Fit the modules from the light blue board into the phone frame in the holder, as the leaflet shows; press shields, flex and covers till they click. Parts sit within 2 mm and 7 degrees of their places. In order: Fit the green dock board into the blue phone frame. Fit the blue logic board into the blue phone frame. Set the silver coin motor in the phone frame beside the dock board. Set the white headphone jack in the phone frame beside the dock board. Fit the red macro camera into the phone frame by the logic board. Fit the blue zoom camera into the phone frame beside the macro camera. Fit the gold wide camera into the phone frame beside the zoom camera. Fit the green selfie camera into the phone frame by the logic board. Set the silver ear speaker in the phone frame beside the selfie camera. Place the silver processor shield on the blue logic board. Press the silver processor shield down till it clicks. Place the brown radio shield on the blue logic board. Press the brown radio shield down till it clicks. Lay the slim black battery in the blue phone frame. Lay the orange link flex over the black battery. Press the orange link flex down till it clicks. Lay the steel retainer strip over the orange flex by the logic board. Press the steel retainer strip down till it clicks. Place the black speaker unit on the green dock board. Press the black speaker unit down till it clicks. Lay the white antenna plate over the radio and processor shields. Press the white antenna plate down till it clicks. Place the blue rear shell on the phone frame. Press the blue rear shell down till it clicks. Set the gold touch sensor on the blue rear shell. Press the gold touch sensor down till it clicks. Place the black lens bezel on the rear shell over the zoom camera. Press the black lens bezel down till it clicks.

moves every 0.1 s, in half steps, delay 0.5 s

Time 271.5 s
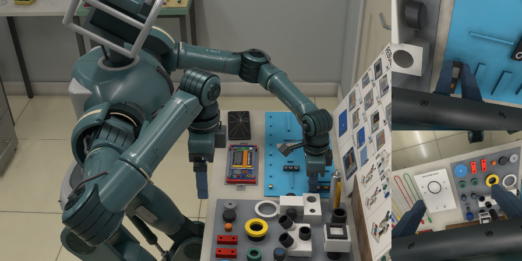C535 R495686475501600499510501599110e447663426 L565759548500600499510501599016e531698615

L434500565
L433500566
L434500567
L434500567
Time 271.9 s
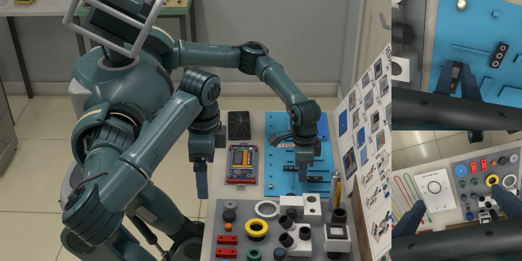C535 R495686475501600499510501599110e447663426 L558756555500600499510501599016e530697624

L436500566
L436502566
L434502567
L436504566
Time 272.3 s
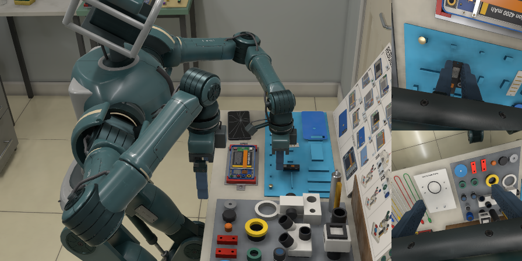C535 R495686475501600499510501599110e447663426 L542756572500600499511501599016e524697646

L443506557
L453508546
L465510536
L478510524
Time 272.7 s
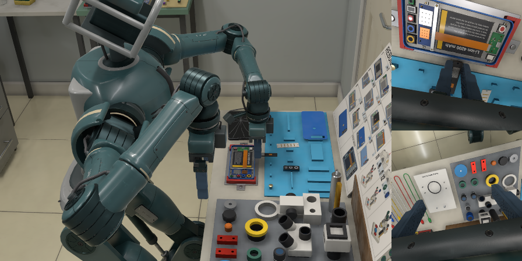C535 R495686475501600499510501599110e447663426 L529756585500600499511501599016e518696658

L489506512
L497502503501500502500
L500500500
hold
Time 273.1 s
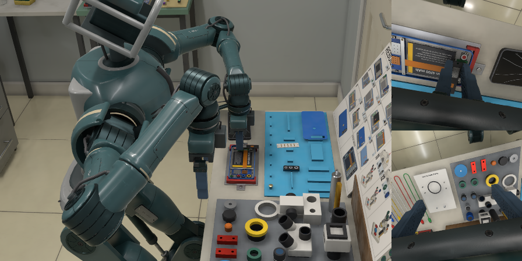C535 R495686475501600499510501599110e447663426 L517758597500600499511501599016e505696672

hold
L502502499
L502506499498500501500
L500506500
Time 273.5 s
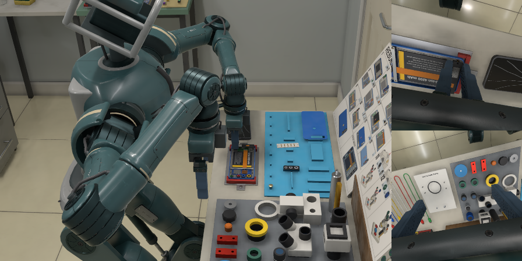C535 R495686475501600499510501599110e447663426 L515759599500600499511501599016e504696673

L498504501
hold
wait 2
L500500500499500498505
hold
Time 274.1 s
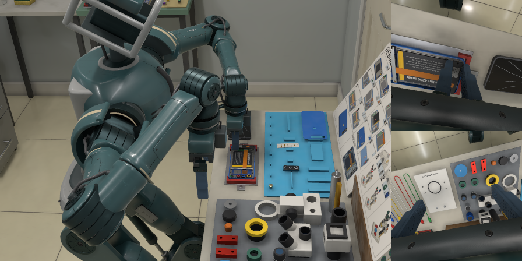C535 R495686475501600499510501599110e447663426 L516760599499600499510501599016e503696673

hold
hold
L502498499
L500496500
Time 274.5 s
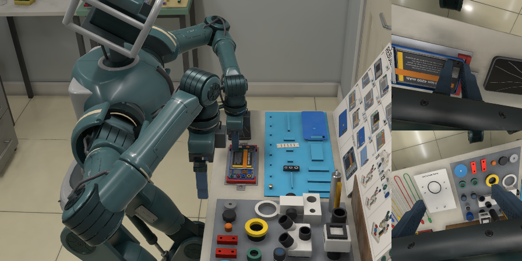C535 R495686475501600499510501599110e447663426 L515760599499600499510501599016e503696673

L503494500
L509496498
L516500497500500500487
L522502495
L522500495503500500500e515494490
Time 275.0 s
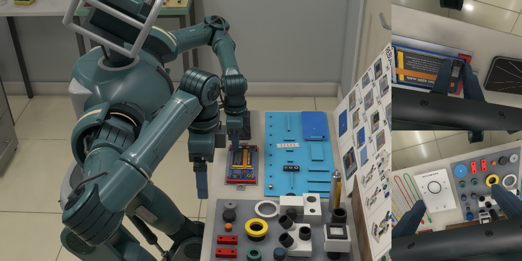C535 R495686475501600499510501599110e447663426 L515760599500600498510502599021e503696674

L517500496
L511500498
hold
hold
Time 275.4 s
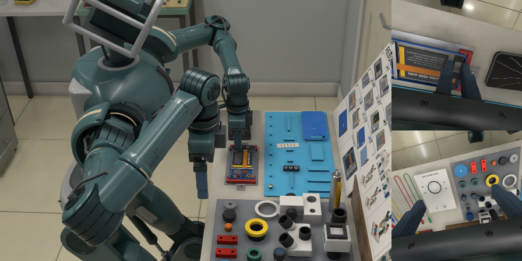C535 R495686475501600499510501599110e447663426 L519759598500600498510502599005e504696673

L500500500499500498495
hold
hold
hold
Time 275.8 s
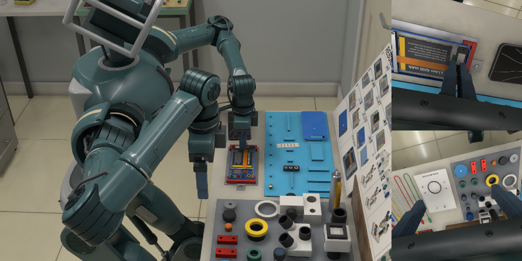C535 R495686475501600499510501599110e447663426 L521759597499600499511501599005e506695671

L500502500
L500506500
L500510500
L500512500
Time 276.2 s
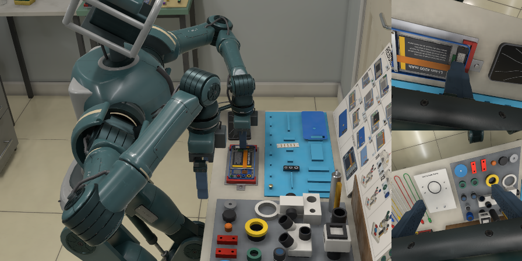C535 R495686475501600499510501599110e447663426 L521759597500600499511501599000e506695671

L500514500
L500518500
L500520500
hold
hold
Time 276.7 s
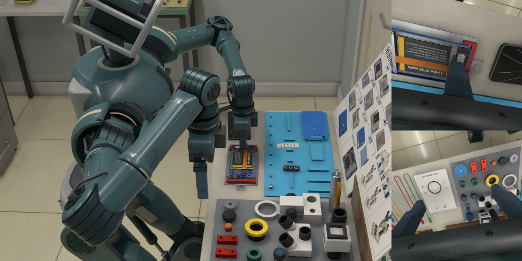C535 R495686475501600499510501599110e447663426 L521760597500600499511501599000e506696671

L500510500
L500500500
L500494500
L503486500
L513484502500498500500
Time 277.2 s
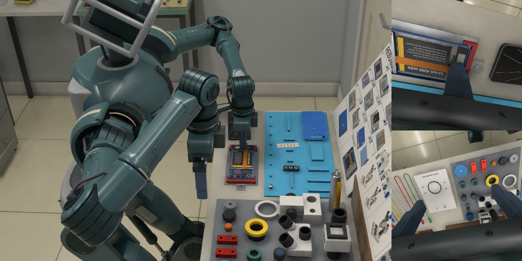C535 R494686475501600499510501599110e447663426 L521760597501600499511501599000e506696671

L524486503500498500528
L541488507500496500500
L556492510500494500500
L573498511500492500500
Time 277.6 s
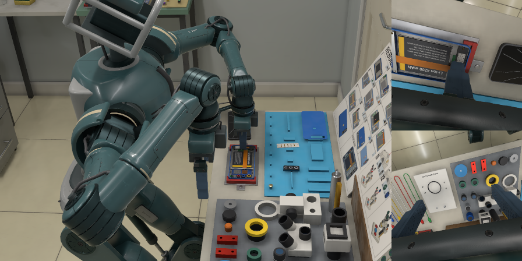C535 R495686475501600499510501599110e447663426 L521759597500600499511501599000e506695671

L581502512500492500500
L576506511500492500500
L563510512500494500500
L546512508500496500500
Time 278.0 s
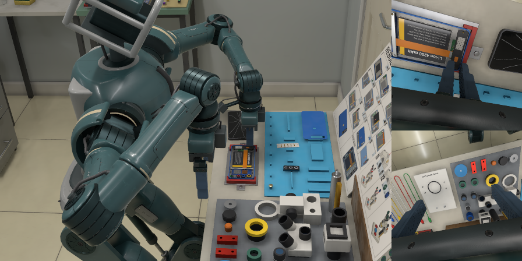C535 R495686475501600499510501599110e447663426 L530756599500600499507501600019e507694671

L531512505
L515508503500498497500
hold
hold
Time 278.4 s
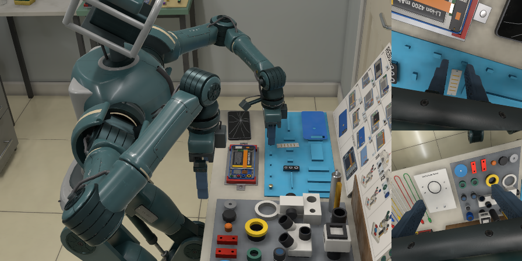C535 R495686475501600499510501599110e447663426 L545757601500600499502501600028e509694669

L500500500
hold
hold
L500510500
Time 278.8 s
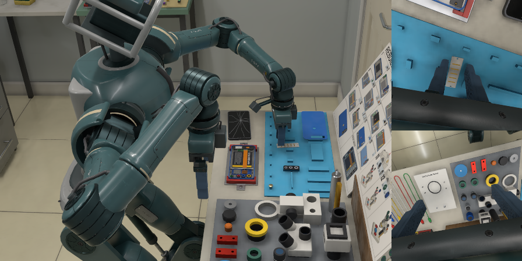C535 R495686475501600499510501599110e447663426 L550759602500600499500501600028e511695666

L500518500
L500520500
L500516500
L500510500
L500506500
hold
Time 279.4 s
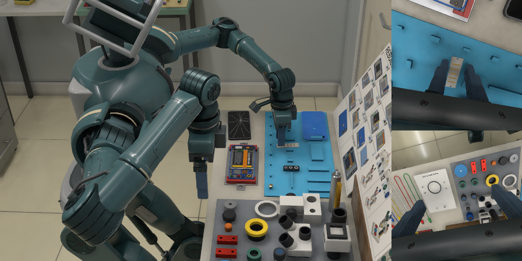C535 R495686475501600499510501599110e447663426 L550760602500600499500501600028e511696666

hold
L500502500500500500497
hold
L500502500500500500497
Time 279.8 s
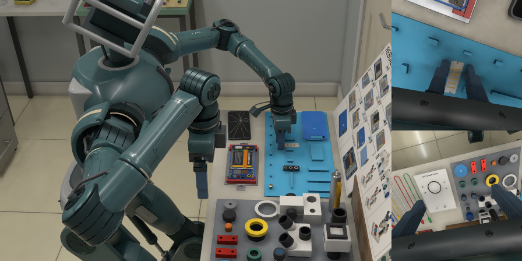C535 R495686475501600499510501599110e447663426 L550763602500600499500501600028e511697666

hold
L500502500500500500497
hold
hold
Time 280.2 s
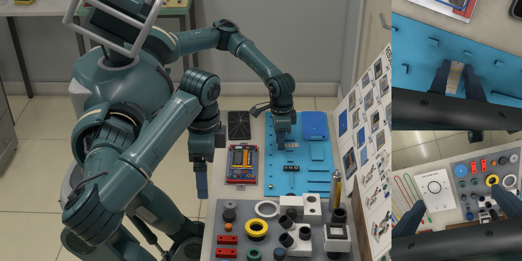C535 R495686475501600499510501599110e447663426 L551763602500600499500501600025e511697666

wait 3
L500496500e501490502
L500488500
L500482500
L499480498
L492478494
L481480484
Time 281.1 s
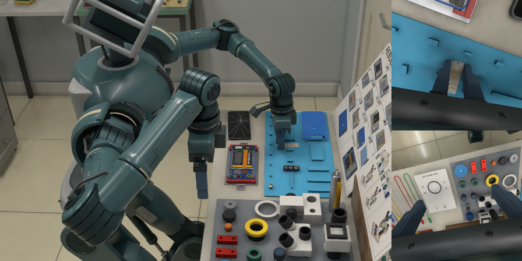C535 R495686475501600499510501599110e447663426 L550763602500600499500501600021e511697666

L468484472500502500500
L456490461500504500500
L443494452500504500500
L435498446501506502500
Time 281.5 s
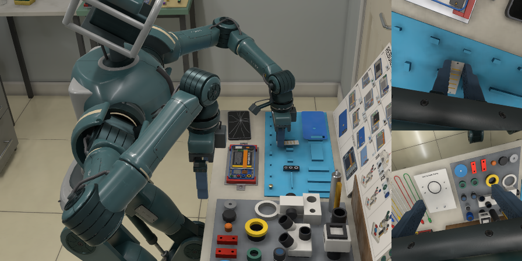C535 R495686475501600499510501599110e447663426 L550760602500600499500501600021e511694666

L431500441501506502500
L431500441498506501500
L432502442498506501500
L433504444500506500500
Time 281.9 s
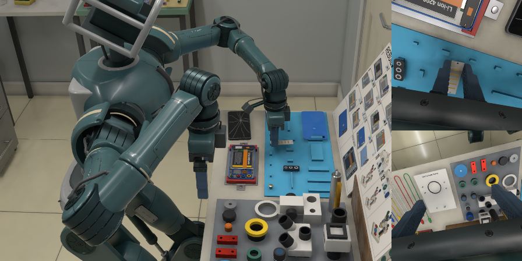C535 R495686475501600499510501599110e447663426 L542756595501600499502501600021e513694664

L440506449500504500500
L449508457498504501500
L463510469
L476508481500502500500
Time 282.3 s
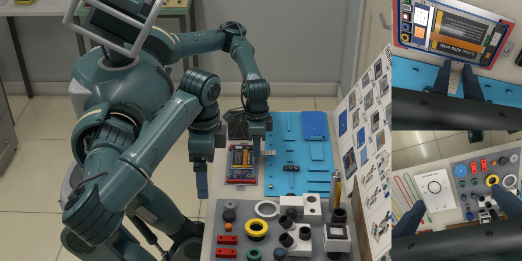C535 R495686475501600499510501599110e447663426 L527756582500600499507501600021e518697656

L488506489
hold
L500500500
hold
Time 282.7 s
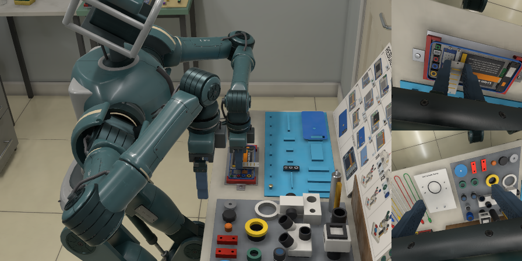C535 R495686475501600499510501599110e447663426 L514758572499600499510501599021e523701647

hold
hold
L500502500
L501504502
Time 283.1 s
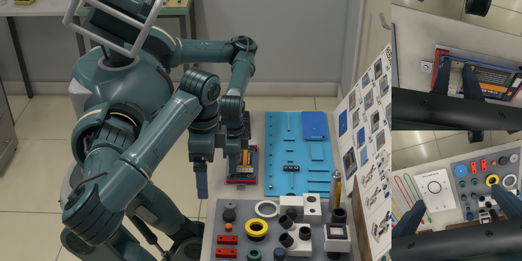C535 R495686475501600499510501599110e447663426 L512759570500600499511501599021e523702645

hold
L500504500
hold
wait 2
L500500500501500502504
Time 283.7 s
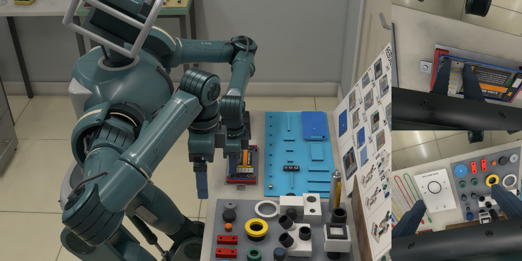C535 R495686475501600499510501599110e447663426 L512759570500600499511501599021e523702645

hold
hold
hold
L500498500
L500496500
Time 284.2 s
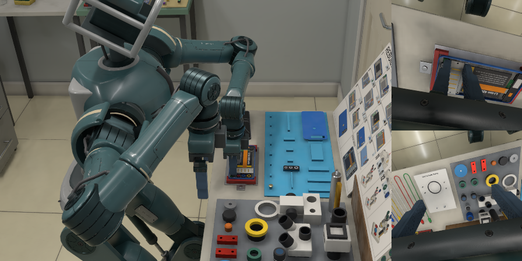C535 R495686475501600499510501599110e447663426 L512760570499600499511501599023e523702645

L503496500
L509498498
L516500497499500498482
L521500497
L523500499
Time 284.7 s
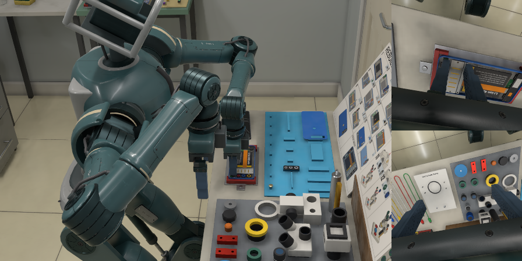C535 R495686475501600499510501599110e447663426 L512759570499600499511501599025e523702645

L520500499
L513500500
hold
hold
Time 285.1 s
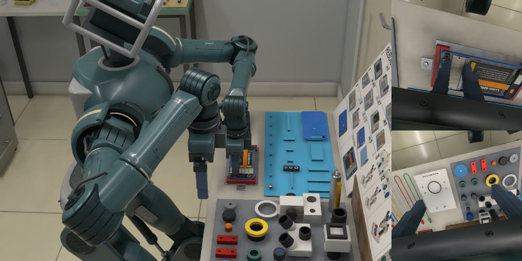C535 R495686475501600499510501599110e447663426 L514759569499600499511501599016e523702645

L500500500500500500495
hold
L500502500
L500506500
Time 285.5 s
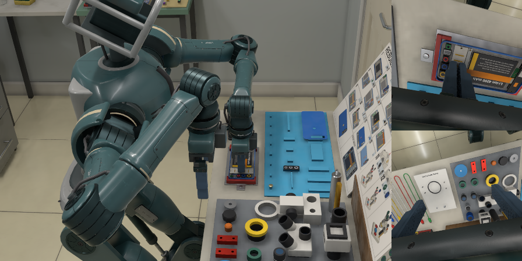C535 R495686475501600499510501599110e447663426 L518759569499600499511501599003e524701645

L500512500
L500514500
L500516500
L500520500
L498522501
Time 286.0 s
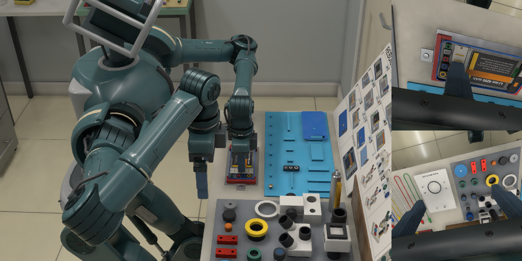C535 R495686475501600499510501599110e447663426 L518759569499600499511501599000e523701645

hold
hold
L498512501
L498502501
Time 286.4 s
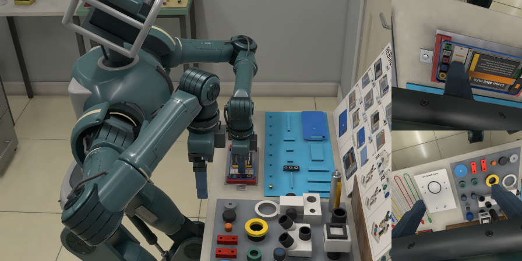C535 R494686476501600499510501599110e447663426 L518760569500600499511501599000e523702645

L498494501
L501486502500498500500
L511482506500492500500
L523486517500484500540
L539490533500472500540
L551492543500462500540
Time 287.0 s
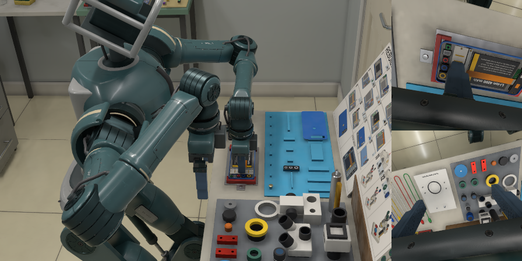C535 R495686475501600499510501599110e447663426 L518760569500600499511501599000e523702645

L565496554500452500540e478482545
L576498564500446500540
L579498567500442500540
L580500566500442500540
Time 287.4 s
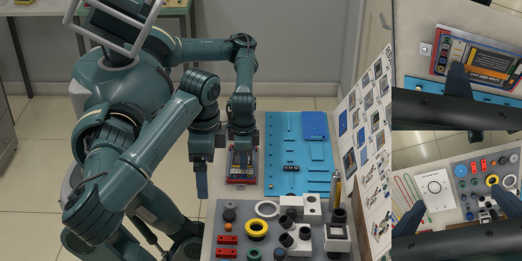C535 R495686475501600499510501599110e447663426 L521757572499600499502501600004e522699649

L580502566502442499538
L579500567502442499500
L579500567500442500500
L580500566500442500500
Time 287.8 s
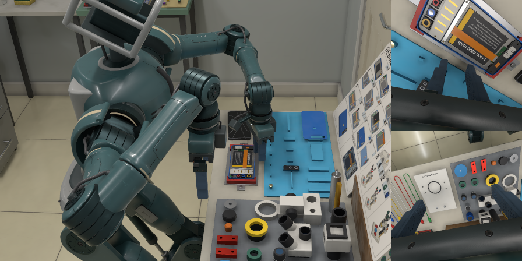C535 R495686475501600499510501599110e447663426 L537756585500600498465501593040e516696659

L582502567502442499500
L579504564502444499500
L570508556502450499500
L559510547500458497500
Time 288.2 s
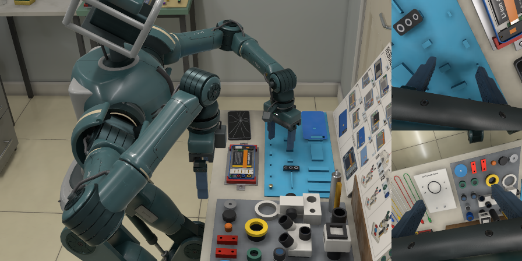C535 R495686475501600499510501599110e447663426 L552756597500600499431501573071e514695663

L543510534500470497500
L527510522502480499500
L513508510
L504504502500498500500
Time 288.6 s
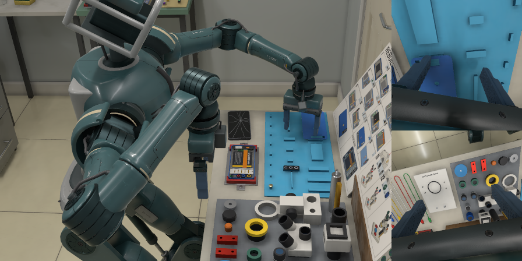C535 R495686475501600499510501599110e447663426 L572757614500600498405500531082e514695662

hold
hold
hold
L500508500
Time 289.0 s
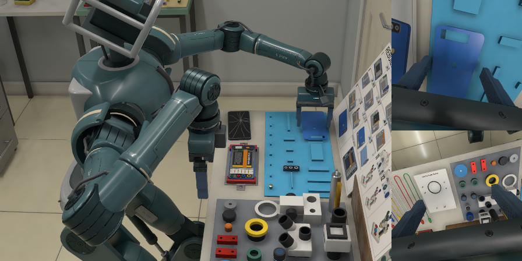C535 R495686475501600499510501599110e447663426 L580759621501600499401501511082e516696660

L500516500
L500514500
L500508500
hold
hold
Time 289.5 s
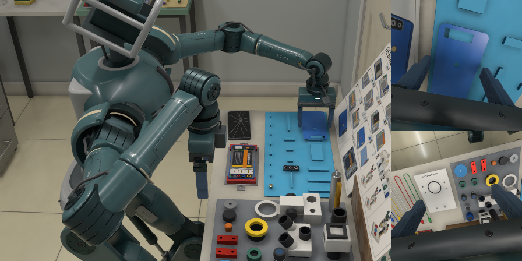C535 R495686475501600499510501599110e447663426 L580759621501600499401501511082e516697660

L500500500500500500497
hold
L500498500500500500497
L500498500500500500497
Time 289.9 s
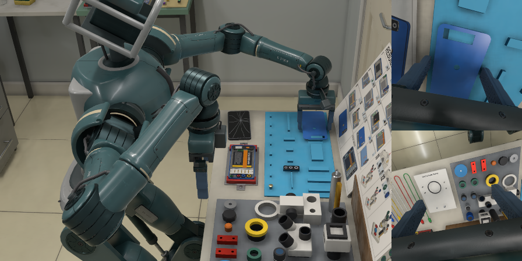C535 R495686475501600499510501599110e447663426 L580762621500600499401501511082e516697660

L500500500500498500497
L500500500500498500497
hold
L500500500500500500497
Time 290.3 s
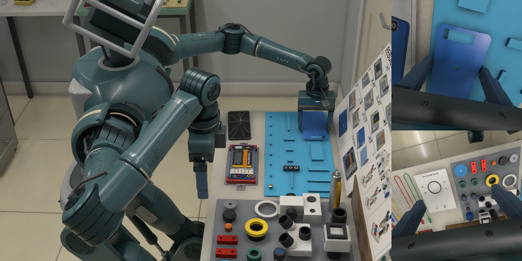C535 R495686475501600499510501599110e447663426 L580762621500600499401501511078e516697660

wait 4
L500492500
L499484498
L491480492
L478480484
L464484473
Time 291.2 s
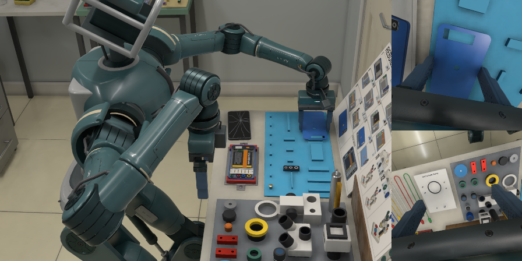C535 R495686475501600499510501599110e447663426 L580762621500600499400501510074e516697660

L449490462
L434494454
L426498448
L422500443
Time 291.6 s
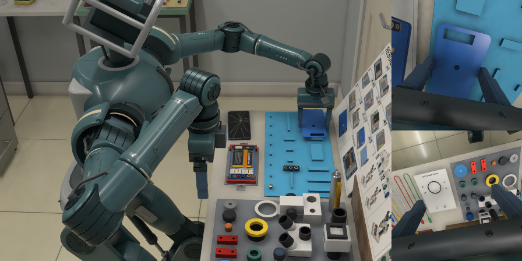C535 R495686475501600499510501599110e447663426 L579758619501600499400501510074e515696661

L422500443e498500501
L419500443e502498499
L421498442
L422500443
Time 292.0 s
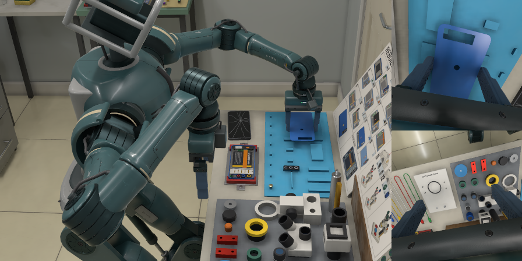C535 R495686475501600499510501599110e447663426 L564756609501600499400501510074e512696665

L422500443
L422502443
L423504445
L430506449
